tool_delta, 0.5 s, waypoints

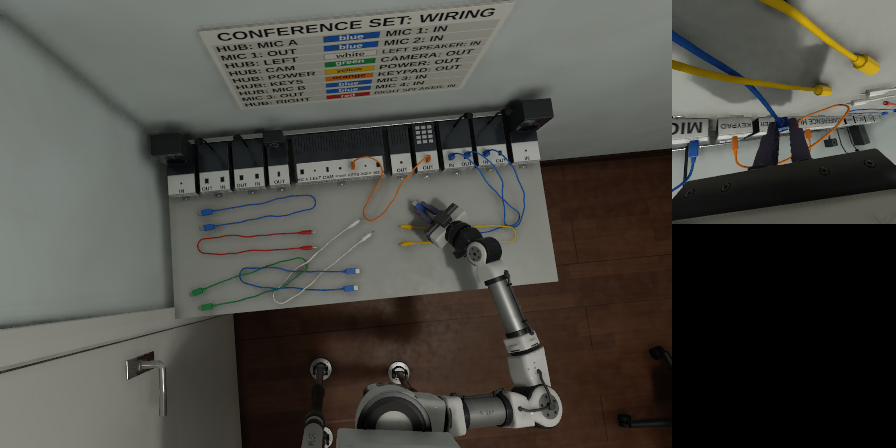R 234 1270 211, -56 60 57, -70 2 -71, 15. Base. Camera 1319, 0 99 13, 100 0 0

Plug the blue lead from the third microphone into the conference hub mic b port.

R391498481513548458485 B500500500
